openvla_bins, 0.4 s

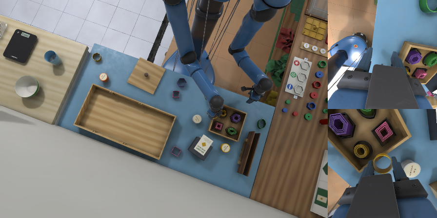R 331 37 1292, 17 33 93, -73 68 -11, 50. L 575 -75 1311, 4 27 96, -33 91 -25, 53. Base. Camera 1371, 0 -15 -99

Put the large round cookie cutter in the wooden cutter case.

181 118 138 129 130 141 108 128 128 128 128 128 128 145 128 128 128
